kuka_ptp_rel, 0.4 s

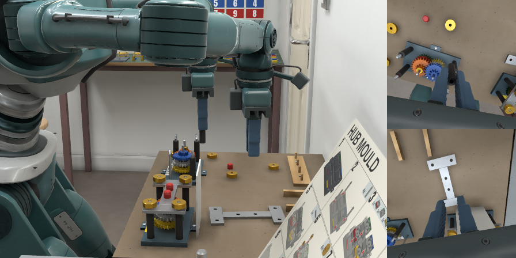R joints 93 47 -100 110 -91 82 -115, 428 -189 150, 0 0 -100, -5 -100 0, 20. L joints 90 21 -98 115 -94 82 -89, 351 25 140, 1 0 -100, -5 -100 0, 13. Torso joints 394. Base. Camera 248 -1188 485, 6 96 -28, 100 -7 -1

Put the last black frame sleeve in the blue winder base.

R: PTP_REL {A1 -0.10, A2 -0.07, A3 -0.05, A4 -0.09, A5 -0.08, A6 -0.07, A7 0.00}
L: PTP_REL {A1 -0.90, A2 -2.25, A3 -0.75, A4 10.52, A5 -2.48, A6 0.35, A7 14.16}
L: GRIP(0.0)
SET_torso({t1 0.8})
